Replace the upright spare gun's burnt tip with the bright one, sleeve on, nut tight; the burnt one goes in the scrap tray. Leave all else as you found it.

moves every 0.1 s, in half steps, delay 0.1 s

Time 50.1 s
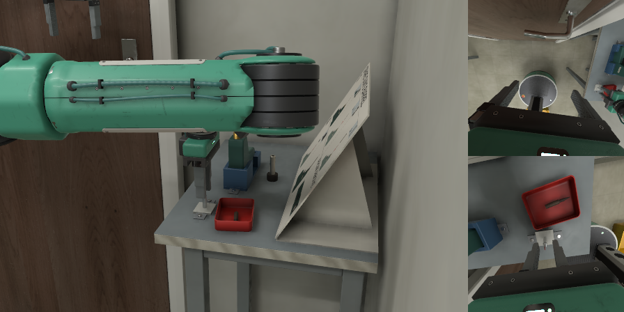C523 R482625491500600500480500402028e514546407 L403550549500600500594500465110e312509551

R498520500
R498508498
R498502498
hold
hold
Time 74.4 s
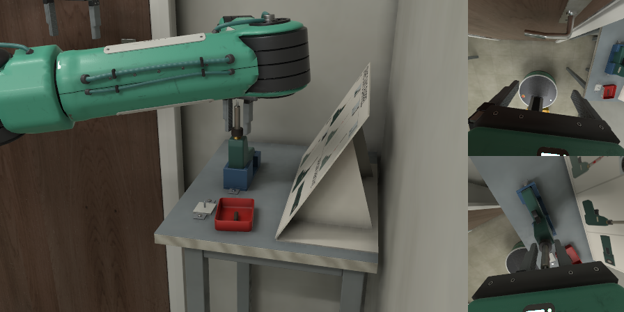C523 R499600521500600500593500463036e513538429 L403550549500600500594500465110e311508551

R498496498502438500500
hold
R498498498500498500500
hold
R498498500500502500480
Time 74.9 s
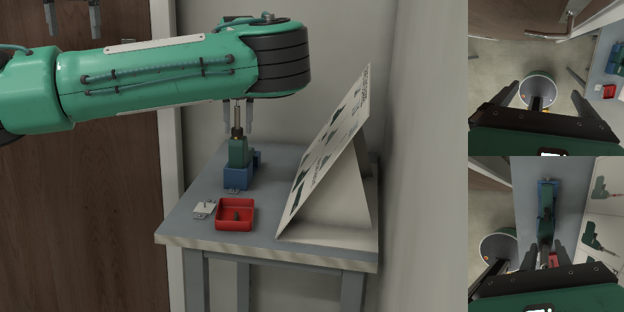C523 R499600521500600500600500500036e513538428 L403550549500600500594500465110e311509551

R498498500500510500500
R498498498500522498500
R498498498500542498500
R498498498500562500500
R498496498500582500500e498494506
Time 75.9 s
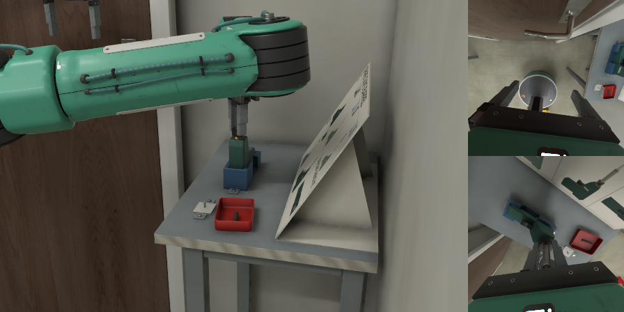C523 R499600521500600500540500408026e512538428 L403550549500600500594500465110e311509551

R498496498500606500500
R498498498500604498500e498494506
R498498498500604498500
R498498498500604498500
R498498500502604498500
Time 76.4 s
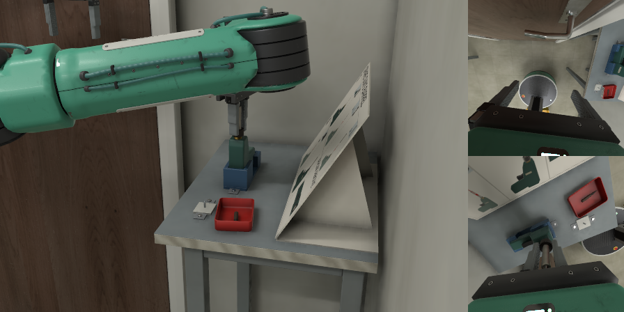C523 R499600521500600499445499416026e512536429 L403550549500600500594500465110e311508551

R498498500502606498500e498494504
R498498500502606498500
R498496498500604498500
R500496498500604498500
R500496498500604498500e498492504
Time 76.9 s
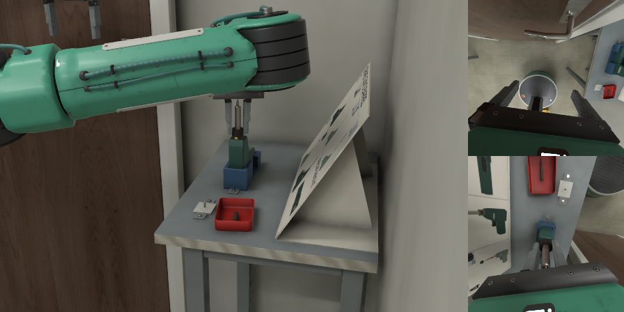C523 R499600521499600500400499500026e512536429 L403550550500600500594500465110e311509551

R500496498500606498500
R498496498500606498500
R498496498500604498500
R498496498498604498500e497490510
R498496498498606498500
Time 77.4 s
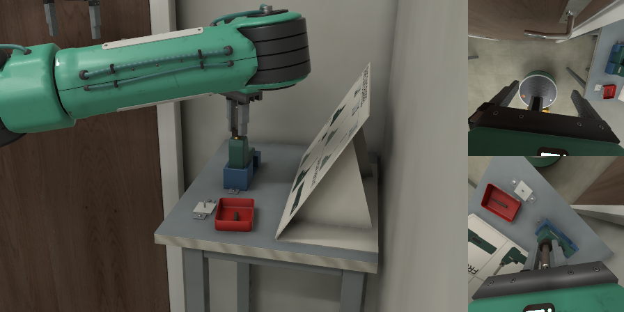C523 R499600521499600500445499583026e512535428 L403550549500600500594500465110e311509551

R498496498498604498500
R498498498500604498500
R498498498500606498500e498492506
R500498498500606500500
R500498498500604500500
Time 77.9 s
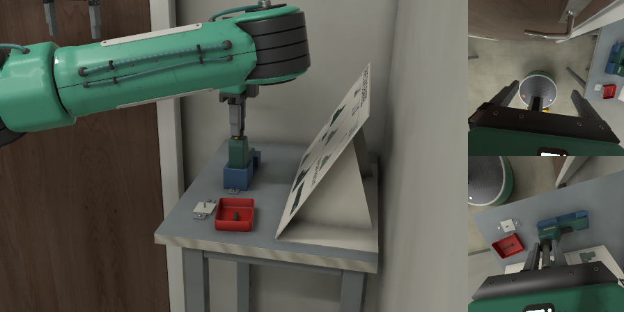C523 R499600521500600500539500592026e512533429 L403550549500600500594500465110e311508551

R498498498498604500500
R498498498498598498500e497492510
R498498498500562498500
R498498498500522500500
hold
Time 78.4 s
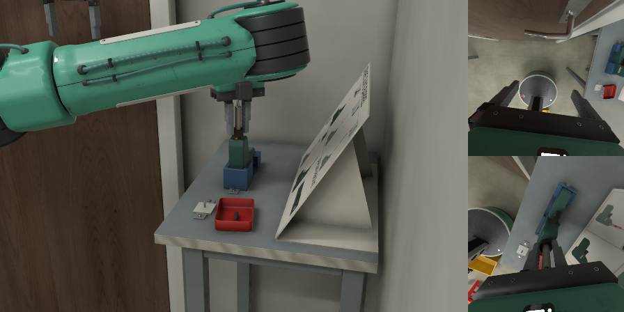C523 R499600521500600500592500540026e512532429 L403550549500600500594500465110e311509551

hold
R498498500500490498510
R498498500500478498500
R498496498500458500500
R498496498500438500500
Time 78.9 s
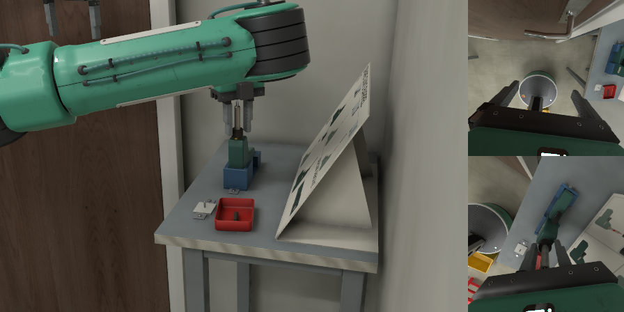C523 R499600521500600500587500550036e512532429 L403550549500600500594500465110e311509551

R498498498500416500500
R498498498500402500500e499500508
R498496498500398500500
R496496500500396500500
R496498498500394500500
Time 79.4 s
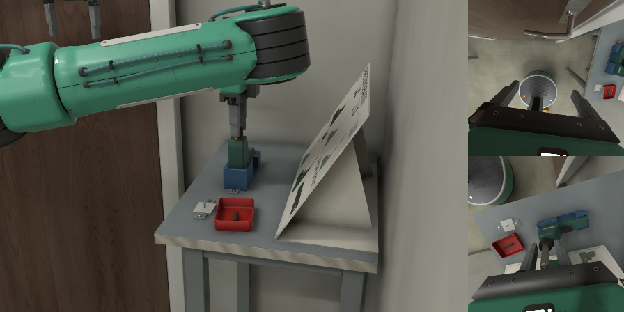C523 R499600521500600500520500598036e512533429 L403550549500600500594500465110e311509551

R498498498502394500500e500502502
R498498498502396500500
R498496500500396500500
R498498498500396500500
R498498500500396500500e499500508
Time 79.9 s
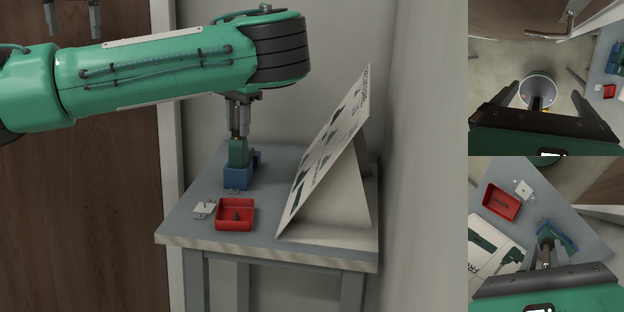C523 R499600521500600500429500570036e512535429 L403550549500600500594500465110e311509551

R498498498500396500500
R496496498500396500500
R496496498500396500500e500502502
R498498498500394500500
R498498500500394500500
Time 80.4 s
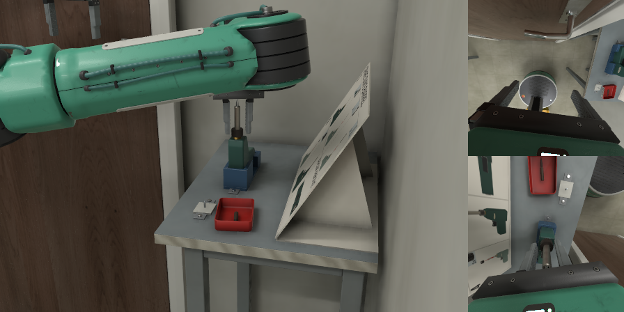C523 R499600521500600500402500480036e512535429 L403550549500600500594500465110e311509551

R498498498500396500500e500502502
R498496498500396502500
R498496498500396502500
R498498498500394500500e499500508
R498498500502394500500
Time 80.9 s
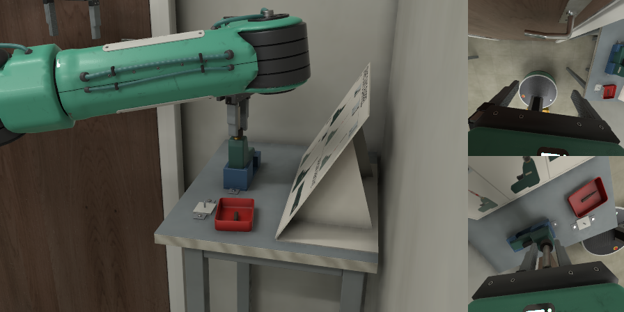C523 R500600521500600500462499407036e512537429 L403550549500600500594500465110e311509551

R496496500502396500500
R496498498500396500500
R498498498500396500500e499500508
R498498498500396500500
R498496498500396500500
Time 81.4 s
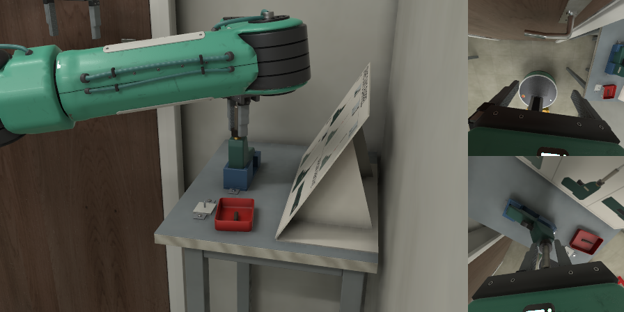C523 R499600521500600500556500417036e512537429 L403550549500600500594500465110e311509551

R498498498500394500500
R498498500500394500500e499498508
R498498498500402500500
R498496498500438500500
hold
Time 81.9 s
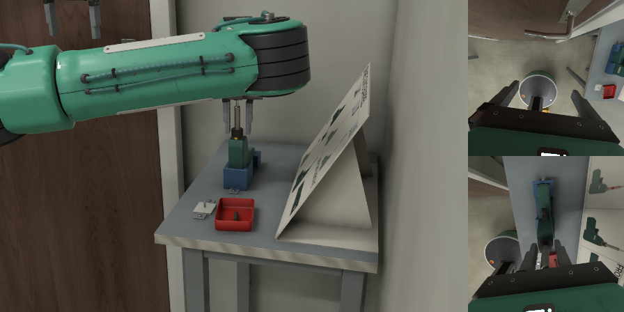C523 R499600521500600500600500496036e512537429 L403550549500600500594500465110e311509551

hold
hold
R498498500500510498480
R498498500502522498500
R496498498502542500500
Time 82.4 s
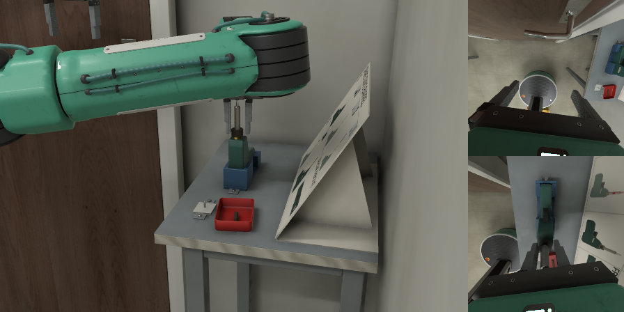C523 R499600521500600500600500494026e512538429 L403550549500600500594500465110e311509551

R498498498500562500500
R498498498500584500500
R498498498500598500500e498494506
R498498498500604500500
R496498498500604500500
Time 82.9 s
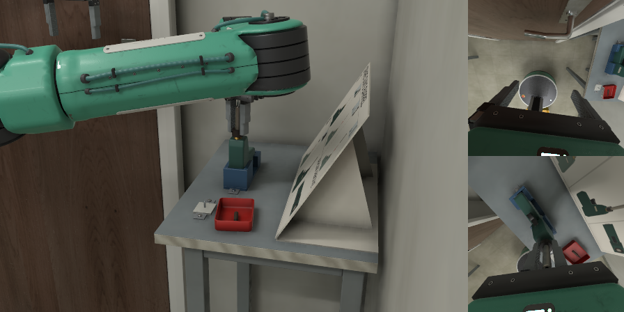C523 R499600521500600500571500430025e512537429 L403550549500600500594500465110e311509551

R496498498500604500500
R498498500502604500500e498492504
R498498500502604500500
R498498500500604500500
R498498500500606498500
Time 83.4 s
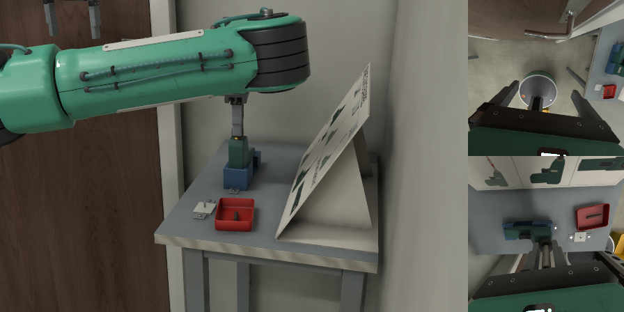C523 R499600521500600499482499402025e512536429 L403550549500600500594500465110e311509551

R498498500502606498500
R498498498502604498500e498492504
R498496498502604500500
R498496498500606498500
R498496498500604498500
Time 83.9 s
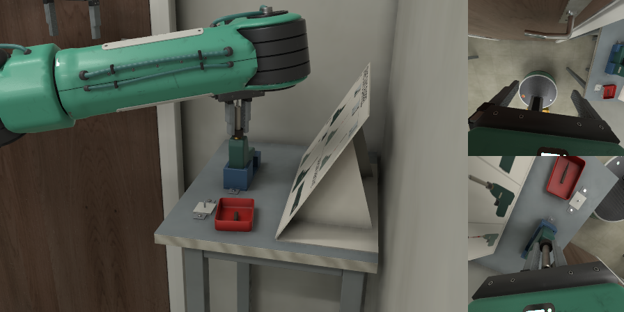C523 R499600521499600500408499461025e512535429 L403550549500600500594500465110e311509551

R498498498500604498500e498494506
R498498498500606498500
R500498498500604498500
R500496498500604498500
R500498498498606498500e498494506
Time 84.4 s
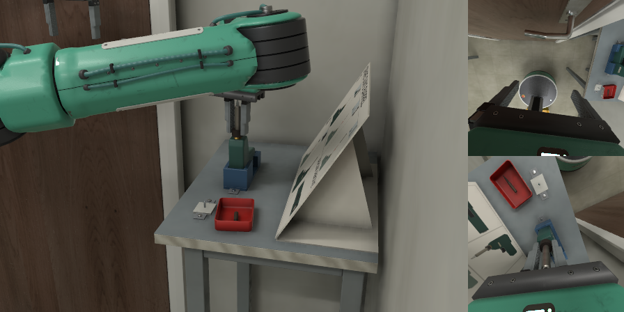C523 R499600521499600501417499555025e512535428 L403550549500600500594500465110e311508551

R500498498498606498500
R500498498498604498500
R500498498498604498500e497492510
R500498498498604498500
R500498498498606498500
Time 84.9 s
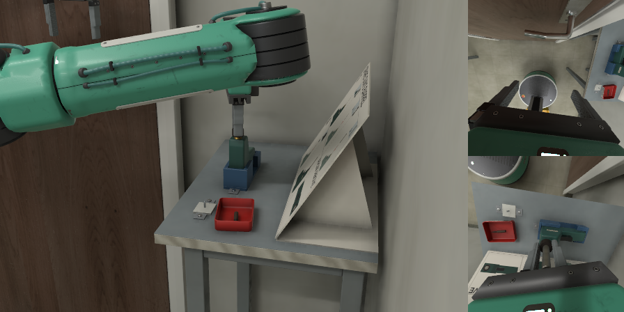C523 R499600521500600501500499600025e512534429 L403550549500600500594500465110e311509551

R498498498500606500500
R498498498500604500500e498492504
R498498498500604498500
R498498498500598498500
R498498498500560500500
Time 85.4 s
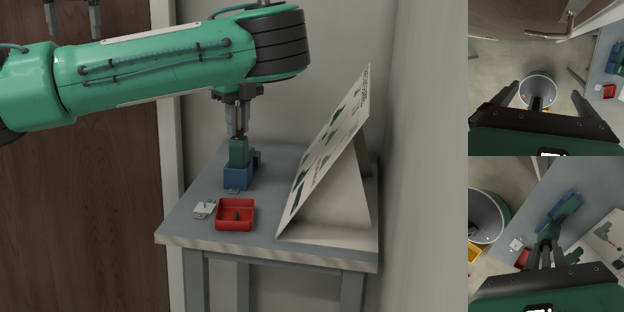C523 R499600521500600500583500555025e512533429 L403550549500600500594500465110e311509551

R500498498500522500500
hold
hold
R498498498500490498510
R498498498500476498500
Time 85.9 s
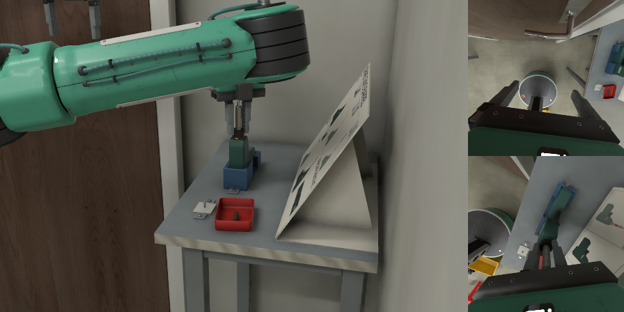C523 R499600521500600500592500540027e512533429 L403550549500600500594500465110e311509551

R498496498500458500500
R498496498500438500500e498496506
R496496500502416500500
R496496500502402500500
R498498498500398500500
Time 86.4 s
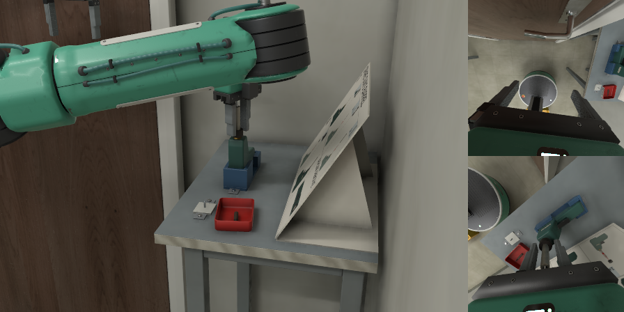C523 R499600521500600500556500583035e512533429 L403550549500600500594500465110e311509551

R498498498500396500500e499500508
R498498498500394500500
R496496500502394500500
R498498498502396500500
R498498498500396500500e500504504
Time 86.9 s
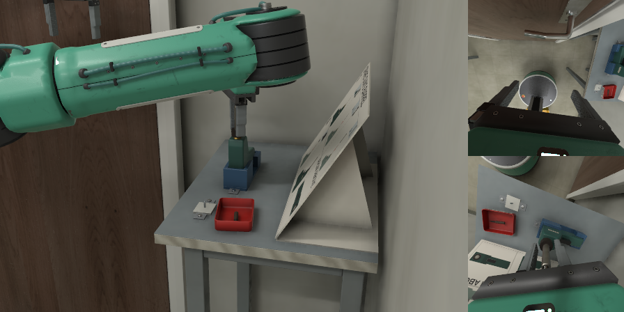C523 R499600521499600500462500592035e512534429 L403550549500600500594500465110e311509551

R498498500500394500500
R496498500500394500500
R498498498502396500500e498498506
R498496498502396500500
R498496498500396500500
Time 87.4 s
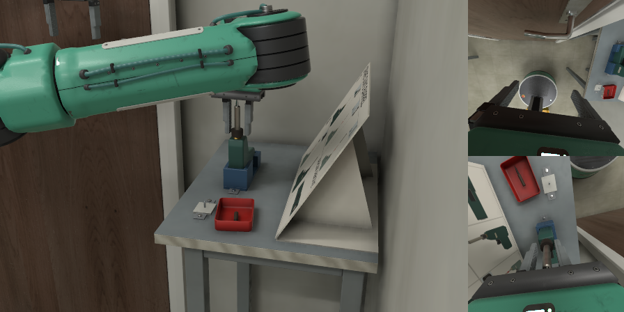C523 R499600521500600500402499519035e512535429 L403550550500600500594500465110e311509551

R498498498500396500500
R498498498500396500500
R498498498500394500500e499498508
R496496500500394500500
R496496500500394500500
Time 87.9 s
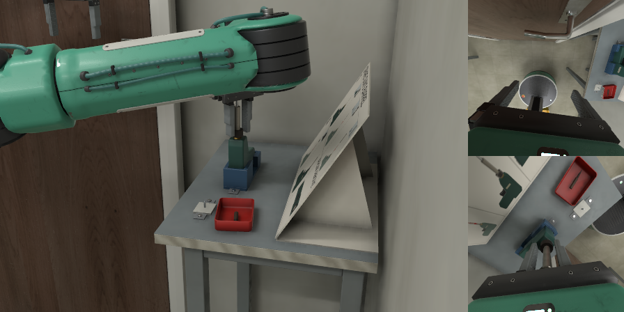C523 R500601521500600499431500428035e512536429 L403550549500600500594500465110e311509551

R498498498500396500500
R498498498500396502500e500502502
R498498498500394500500
R498496498502402500500
R498498498500440500500
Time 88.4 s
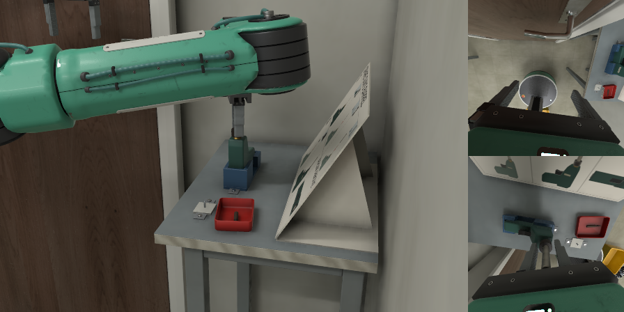C523 R499600521500600500521500402035e512537429 L403550549500600500594500465110e311508551

R498498500500478500500
hold
hold
R498496498500510500481
R498496498500524500500
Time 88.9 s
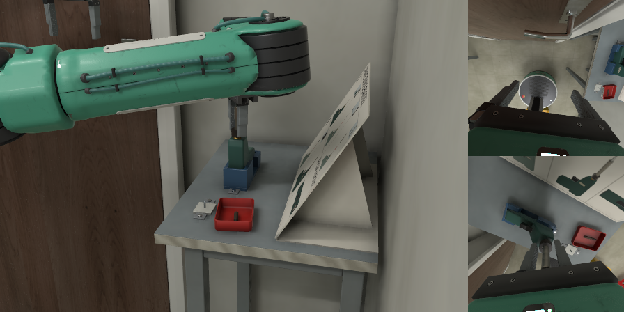C523 R499600521500600500538500407035e512537429 L403550549500600500594500465110e311508551

R498498498500544500500e498496506
R498498498500562500500
R498498498500582498500
R498498498500598498500e498494506
R498498498500606500500
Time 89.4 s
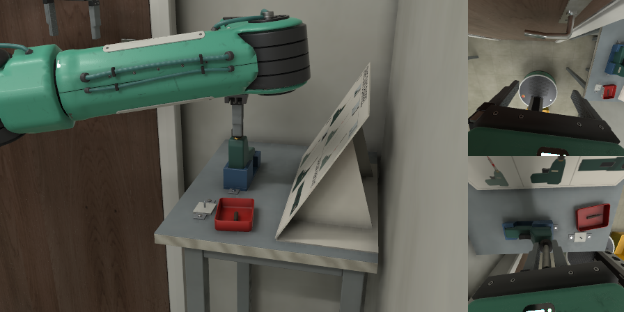C523 R499600521500600499482499402026e512537429 L403550549500600500594500465110e311509551

R498498498500606500500
R498498500500606498500
R498498500500606498500e498494504
R498498500500606498500
R498498498500606498500
